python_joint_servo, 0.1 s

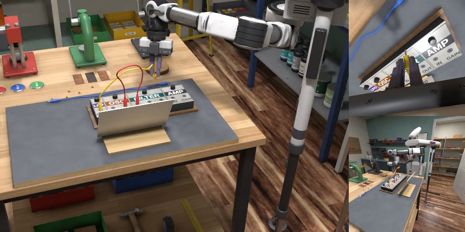R joints -84 110 87 111 81 93 54, 639 253 118, -4 23 -97, -99 -16 0, 11. Torso joints 643. Base. Camera 131 1635 909, 25 -80 -55, -95 -31 2
arm.servo_j([-1.465, 1.928, 1.521, 1.930, 1.412, 1.631, 0.950])
arm.gripper.move(0.011)
torso.move(0.643)
base.move(0.000, 0.000, 0.000)

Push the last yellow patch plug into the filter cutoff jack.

arm.servo_j([-1.352, 1.985, 1.641, 1.849, 1.518, 1.736, 0.786])
arm.gripper.move(0.000)
torso.move(0.644)
